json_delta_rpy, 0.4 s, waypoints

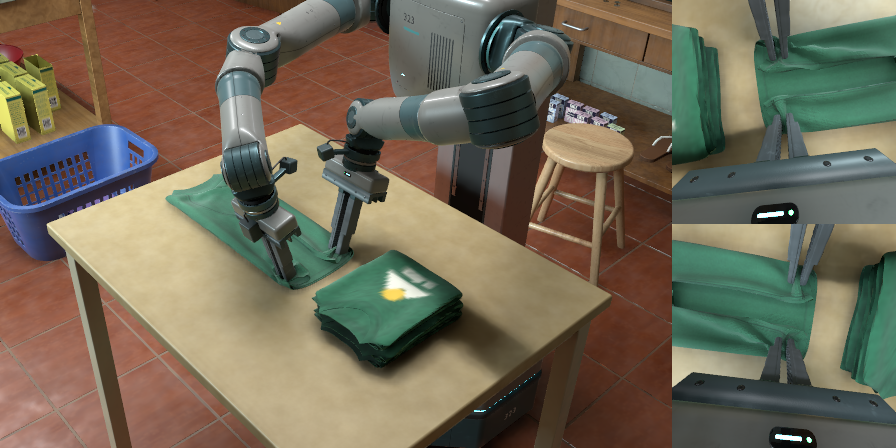R 620 140 19, -27 0 -96, -3 100 1, 10. L 493 143 18, 29 2 -96, 3 -100 -1, 11. Base. Camera 1311 1100 936, -53 -63 -57, -77 64 1

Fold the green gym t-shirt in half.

{"right": {"position": {"x": 0.0, "y": -3.8, "z": -3.7}, "rotation": {"roll": -0.6, "pitch": 0.0, "yaw": 0.0}, "grip": 0.00}, "left": {"position": {"x": 0.8, "y": -4.9, "z": -3.0}, "rotation": {"roll": -0.1, "pitch": 0.1, "yaw": 0.1}, "grip": 0.01}, "base": {"forward": 0.0, "left": -0.1, "turn_left": 0.0}}
